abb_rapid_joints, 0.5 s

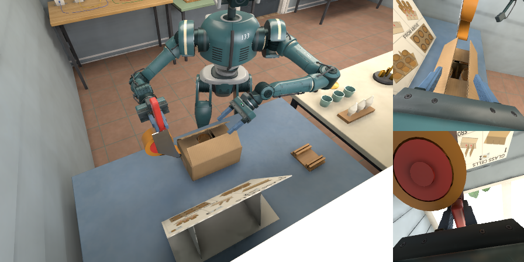R joints 34 50 -16 104 66 -29 -2, 617 -274 333, 89 45 -2, -45 89 5, 22. L joints 79 37 -85 112 -115 37 20, 481 -39 202, 38 -74 -56, -89 -45 0, 75. Torso joints 348. Base. Camera 1140 -130 891, -67 -3 -74, -2 100 -2
T_ROB_R: MoveAbsJ [33.6,50.0,-16.2,104.2,66.1,-29.5,-1.9], vmax, fine, tool0;
T_ROB_R: g_MoveTo 21.9;
T_ROB_L: MoveAbsJ [78.5,36.9,-85.0,112.3,-115.5,37.3,19.5], vmax, fine, tool0;
T_ROB_L: g_MoveTo 75.0;
Set_torso [347.8];
Set_base [0.0,0.0,0.0];

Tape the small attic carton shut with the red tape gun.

T_ROB_R: MoveAbsJ [26.7,50.8,-17.0,103.1,70.8,-21.3,-8.5], vmax, fine, tool0;
T_ROB_R: g_MoveTo 0.0;
T_ROB_L: MoveAbsJ [79.1,31.4,-88.1,107.7,-113.7,43.3,18.3], vmax, fine, tool0;
T_ROB_L: g_MoveTo 66.1;
Set_base [0.0,-0.1,0.0];
